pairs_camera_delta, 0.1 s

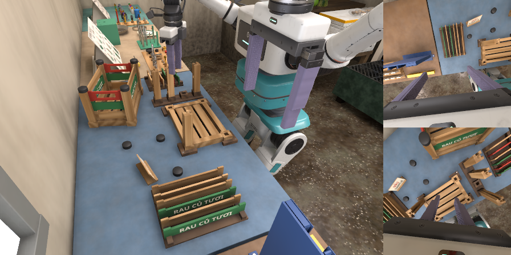R -66 -238 926, 0 78 63, 39 -58 72, 47. L 150 -53 457, 1 77 64, -31 -60 73, 128. Base. Camera 667, -1 -77 -64

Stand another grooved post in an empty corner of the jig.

R: position x=-16 y=-39 z=+51 rotation rx=+0.4 ry=-11.6 rz=-10.2 | L: position x=+0 y=+0 z=+0 rotation rx=-0.1 ry=+0.0 rz=+0.0 | base forward=+0 left=+0 turn_left=+0.0
